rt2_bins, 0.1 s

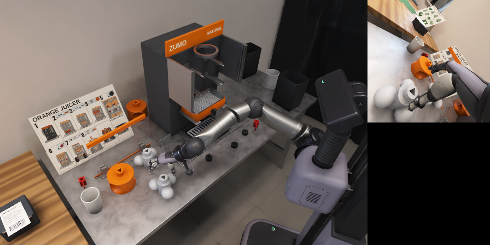R 613 137 875, 20 5 -98, 94 27 20, 81, tips 13 -11 103, 20 89 104, 5 89 105, -8 34 56. Base. Camera 267 736 1775, 28 -68 -68, -92 -38 0

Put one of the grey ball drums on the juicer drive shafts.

0 128 127 128 128 128 128 0 128 128 128 128 128 128 128 128 128 128 128 128 128 127 128
